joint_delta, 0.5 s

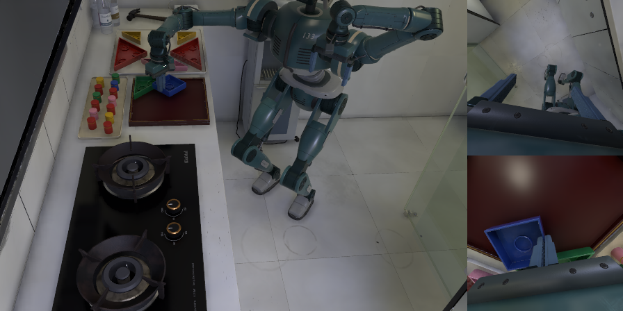R joints 79 58 -71 89 -96 99 119, 498 -353 50, 1 1 -100, 100 0 1, 3. L joints -9 134 41 110 -40 96 -138, 329 256 294, 0 0 -100, 0 -100 0, 110. Torso joints 264. Base. Camera 1493 732 1021, -60 -43 -67, -62 78 6

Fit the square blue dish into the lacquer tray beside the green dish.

R487504496502495485498497 B500500500
